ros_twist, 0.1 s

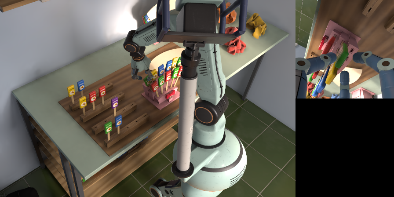R 357 8 219, -2 -32 -95, 100 0 -3, 34, tips 0 -25 146, 21 12 146, -22 12 146. Base. Camera -436 800 1242, 48 -50 -73, -67 -74 6

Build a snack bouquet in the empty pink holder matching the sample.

twist: {linear: {x: -0.059, y: 0.183, z: 0.016}, angular: {x: 0.25, y: -0.04, z: 0.00}}
gripper: {position: 0.034}
thumb: {thumb_x: 0.000, thumb_y: 0.000, thumb_z: 0.000}
index: {index_x: 0.000, index_y: 0.000, index_z: 0.000}
middle: {middle_x: 0.000, middle_y: 0.000, middle_z: 0.000}
cmd_vel: {linear: {x: 0.000, y: 0.000}, angular: {z: 0.00}}
